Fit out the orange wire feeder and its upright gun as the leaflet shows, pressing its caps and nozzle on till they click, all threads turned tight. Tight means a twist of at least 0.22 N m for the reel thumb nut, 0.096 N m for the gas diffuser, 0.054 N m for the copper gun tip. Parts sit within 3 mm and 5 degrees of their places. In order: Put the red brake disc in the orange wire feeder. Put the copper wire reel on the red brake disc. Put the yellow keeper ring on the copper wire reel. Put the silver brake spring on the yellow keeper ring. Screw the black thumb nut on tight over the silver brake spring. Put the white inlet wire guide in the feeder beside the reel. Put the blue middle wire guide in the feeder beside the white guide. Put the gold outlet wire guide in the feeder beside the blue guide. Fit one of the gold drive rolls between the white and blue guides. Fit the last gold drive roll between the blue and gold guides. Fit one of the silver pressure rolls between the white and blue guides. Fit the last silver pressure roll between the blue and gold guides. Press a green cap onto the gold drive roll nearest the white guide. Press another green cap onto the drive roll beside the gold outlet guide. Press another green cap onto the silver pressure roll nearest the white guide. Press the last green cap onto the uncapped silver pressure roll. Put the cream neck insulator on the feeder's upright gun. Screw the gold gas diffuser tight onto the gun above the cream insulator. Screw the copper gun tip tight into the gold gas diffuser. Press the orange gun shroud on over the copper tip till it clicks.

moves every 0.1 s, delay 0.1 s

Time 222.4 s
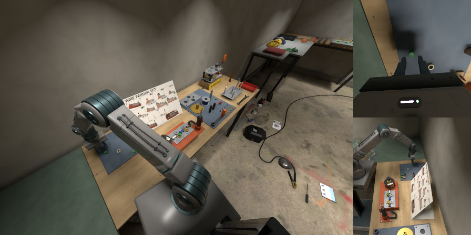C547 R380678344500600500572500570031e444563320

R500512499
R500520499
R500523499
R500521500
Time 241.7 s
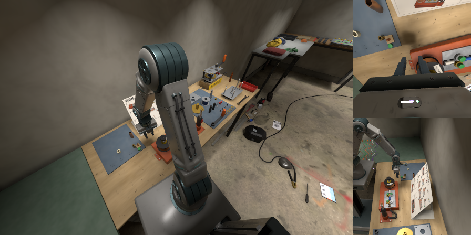C547 R453661358500600501583500556031e491532321

R458523483500505501500
R468527487500504501500
R480527492500503501500
R491522497
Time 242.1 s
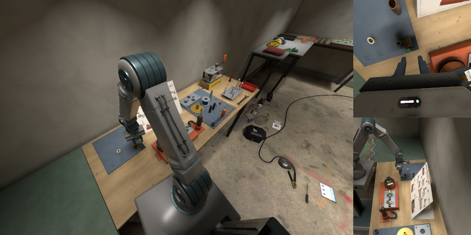C547 R437670351500600500587500550031e478538323

R496516499
R498510500
R500506500
R500502500
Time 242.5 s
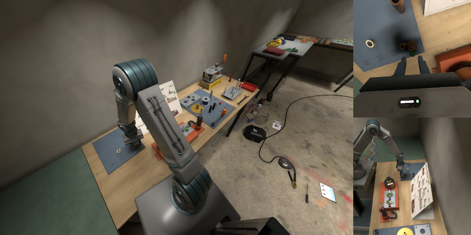C547 R434677350500600500587500549031e472542326

hold
hold
R500501500
hold
hold
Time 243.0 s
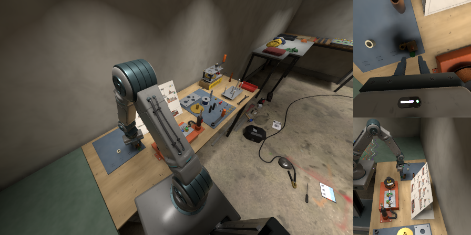C547 R434678350499600500587501549031e472543326

hold
R501505499
R502511499
R502519499500500499500
R501523500
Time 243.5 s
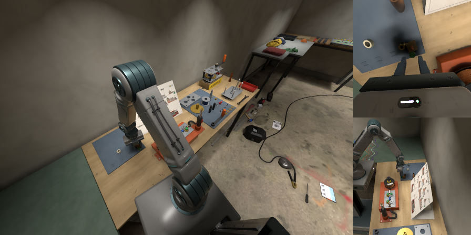C547 R435680350499600500587501549031e471544327

R500521500
R500515500
R500508500
R500505500
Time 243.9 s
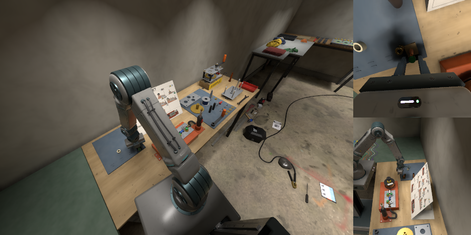C547 R435688350500600500587500549031e466549330

hold
hold
hold
R501499500500500500476
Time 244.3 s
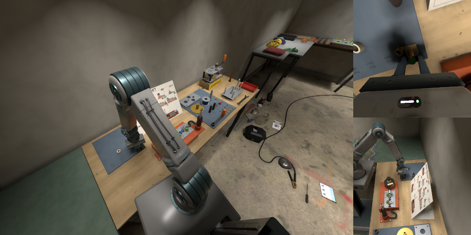C547 R435689350500600500587500549031e465550331

hold
hold
hold
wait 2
R501493500
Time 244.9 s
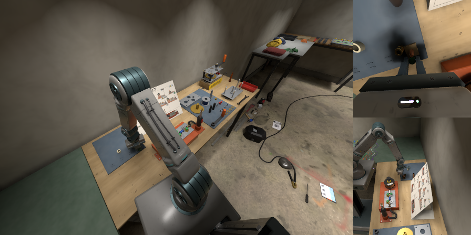C547 R435689350500600500587500549018e465550331

R502486501
R506476505
R513470512500499500500
R523469521500497500500
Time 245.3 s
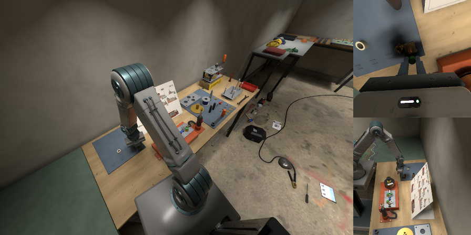C547 R436682351500600500587500549018e469546329

R533473529500496500500
R539480535500496500500
R541485537500496500500
R543487536500495500500
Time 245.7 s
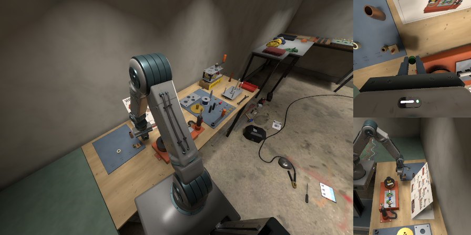C547 R449672363500600500585500553018e482540330

R545488534500495500500
R547488531500495500500
R549488527500495500500
R551489523500495499500
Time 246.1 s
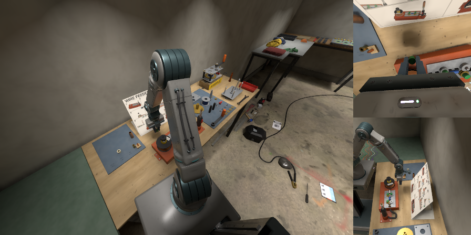C547 R467667377499600500580501559018e496538334

R552489520500495499500
R553489516500495500500
R554489513500495500500
R556492511500495500500e533497496
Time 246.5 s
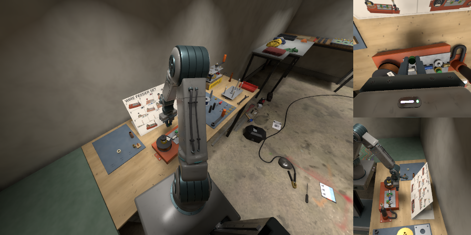C547 R488663385499600500576500565018e509536334

R554497510500496500500
R546504508500497500500
R535511506500498499500
R520514504
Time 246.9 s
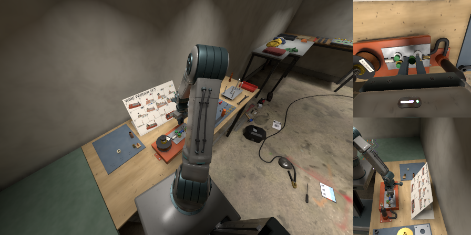C547 R508662389499600500572501569018e520536333

R510514502
R504510501
R501506500
hold
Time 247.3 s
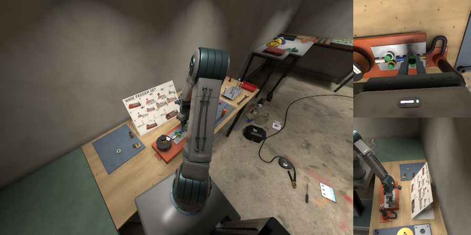C547 R513667389500600500572500569018e523539337

R500501500
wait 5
R499501500
R498504499
R498506499500499501500
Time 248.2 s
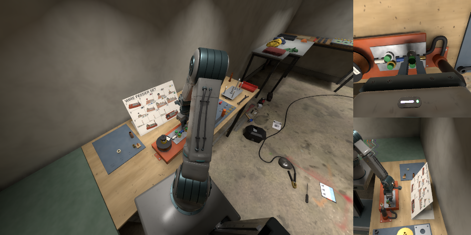C547 R513668390500600500572500569018e523539337

R499506500
R501506500500500500500
R500506500
R500506500
